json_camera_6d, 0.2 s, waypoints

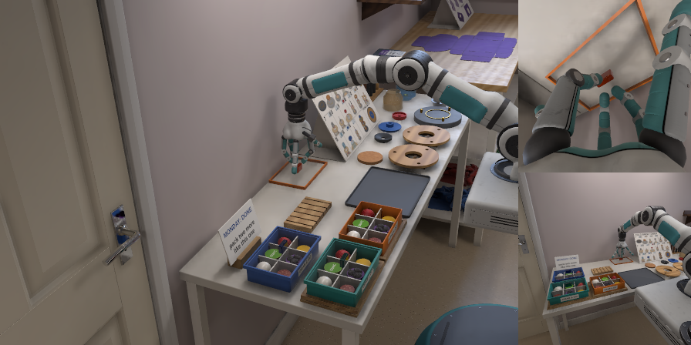R 137 -48 2062, 6 88 47, -88 -17 44, 23, tips 0 -19 147, 109 -35 133, 12 16 147, -11 15 146, -109 -35 133. Base. Camera 988, -6 -88 -47
{"arm": {"position": [0.137, -0.048, 2.062], "rotation": [-0.465, 0.440, -0.768, -0.883, -0.169, 0.438], "gripper": 0.023, "thumb": [0.000, -0.019, 0.147], "index": [0.109, -0.035, 0.133], "middle": [0.012, 0.016, 0.147], "ring": [-0.011, 0.015, 0.146], "little": [-0.109, -0.035, 0.133]}, "base": [0.000, 0.000, 0.000]}

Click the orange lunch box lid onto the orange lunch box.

{"arm": {"position": [0.140, -0.027, 2.073], "rotation": [-0.465, 0.441, -0.768, -0.883, -0.174, 0.435], "gripper": 0.023, "thumb": [0.000, -0.019, 0.147], "index": [0.112, -0.036, 0.129], "middle": [0.012, 0.016, 0.147], "ring": [-0.011, 0.015, 0.146], "little": [-0.113, -0.036, 0.129]}, "base": [0.000, 0.000, 0.000]}
